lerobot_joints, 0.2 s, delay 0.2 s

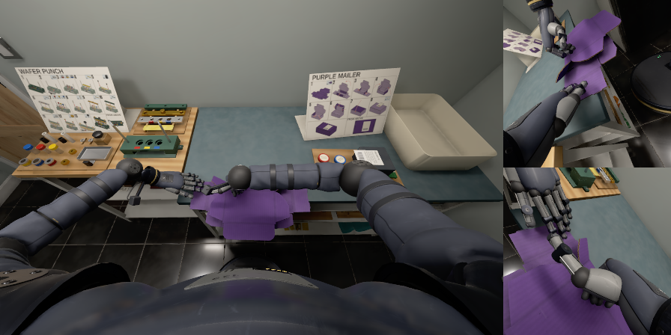R joints 55 12 -94 97 32 -76 71, 406 63 905, -22 -9 -97, 91 34 -23, 0, tips 115 44 45, 20 33 106, 4 33 98, -9 36 102, -26 38 94. L joints 19 58 -43 92 90 -57 -71, 421 300 877, 1 7 -100, -17 98 7, 30, tips 56 -104 74, 26 -144 97, 4 -153 102, -17 -144 98, -40 -122 85. Torso joints 849. Base. Head 0 57. Camera 114 -3 1548, 55 0 -84, 0 -100 0
{"right_j1.pos": 54.8, "right_j2.pos": 12.1, "right_j3.pos": -93.5, "right_j4.pos": 97.3, "right_j5.pos": 32.2, "right_j6.pos": -76.2, "right_j7.pos": 71.1, "right_grip.pos": 0, "right_thumb_x.pos": 115.4, "right_thumb_y.pos": 44.3, "right_thumb_z.pos": 44.6, "right_index_x.pos": 20.2, "right_index_y.pos": 32.8, "right_index_z.pos": 106.0, "right_middle_x.pos": 4.3, "right_middle_y.pos": 32.8, "right_middle_z.pos": 97.7, "right_ring_x.pos": -9.4, "right_ring_y.pos": 36.1, "right_ring_z.pos": 101.7, "right_little_x.pos": -25.6, "right_little_y.pos": 37.8, "right_little_z.pos": 94.0, "left_j1.pos": 18.5, "left_j2.pos": 57.9, "left_j3.pos": -42.5, "left_j4.pos": 91.9, "left_j5.pos": 89.6, "left_j6.pos": -56.6, "left_j7.pos": -70.7, "left_grip.pos": 31, "left_thumb_x.pos": 55.5, "left_thumb_y.pos": -103.9, "left_thumb_z.pos": 74.5, "left_index_x.pos": 26.5, "left_index_y.pos": -143.6, "left_index_z.pos": 96.8, "left_middle_x.pos": 3.8, "left_middle_y.pos": -153.5, "left_middle_z.pos": 101.6, "left_ring_x.pos": -17.3, "left_ring_y.pos": -144.4, "left_ring_z.pos": 97.8, "left_little_x.pos": -39.7, "left_little_y.pos": -122.5, "left_little_z.pos": 85.2, "t1.pos": 849.1, "forward.pos": 0.0, "left.pos": 0.0, "turn_left.pos": 0.0, "pan.pos": -0.1, "tilt.pos": 57.1}

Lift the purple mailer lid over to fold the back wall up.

{"right_j1.pos": 53.6, "right_j2.pos": 11.6, "right_j3.pos": -94.3, "right_j4.pos": 95.0, "right_j5.pos": 32.6, "right_j6.pos": -74.9, "right_j7.pos": 70.7, "right_grip.pos": 0, "right_thumb_x.pos": 115.4, "right_thumb_y.pos": 44.3, "right_thumb_z.pos": 44.6, "right_index_x.pos": 20.1, "right_index_y.pos": 42.1, "right_index_z.pos": 112.6, "right_middle_x.pos": 4.7, "right_middle_y.pos": 42.1, "right_middle_z.pos": 108.4, "right_ring_x.pos": -9.9, "right_ring_y.pos": 35.6, "right_ring_z.pos": 101.5, "right_little_x.pos": -26.0, "right_little_y.pos": 38.3, "right_little_z.pos": 94.8, "left_j1.pos": 20.3, "left_j2.pos": 56.8, "left_j3.pos": -44.6, "left_j4.pos": 90.9, "left_j5.pos": 85.4, "left_j6.pos": -58.5, "left_j7.pos": -67.7, "left_grip.pos": 15, "left_thumb_x.pos": 55.7, "left_thumb_y.pos": -104.2, "left_thumb_z.pos": 74.6, "left_index_x.pos": 26.4, "left_index_y.pos": -143.6, "left_index_z.pos": 96.9, "left_middle_x.pos": 5.9, "left_middle_y.pos": -129.5, "left_middle_z.pos": 121.5, "left_ring_x.pos": -17.1, "left_ring_y.pos": -143.9, "left_ring_z.pos": 98.4, "left_little_x.pos": -39.7, "left_little_y.pos": -122.4, "left_little_z.pos": 85.8, "t1.pos": 847.3, "forward.pos": 0.1, "left.pos": 0.0, "turn_left.pos": 0.0, "pan.pos": -0.1, "tilt.pos": 57.0}
